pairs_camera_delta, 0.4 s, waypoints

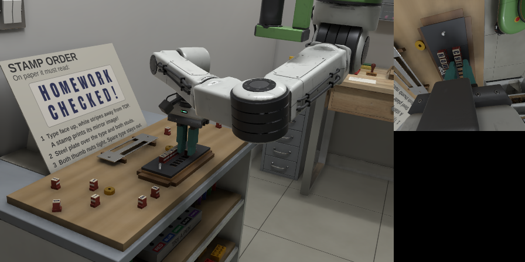R -26 46 1063, -7 93 35, 88 22 -42, 19. Base. Camera 487, 7 -93 -35

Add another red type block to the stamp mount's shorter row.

position x=+1 y=-11 z=-4 rotation rx=+0.4 ry=+0.0 rz=+0.0 grip=+9 | base forward=+0 left=+0 turn_left=+0.0
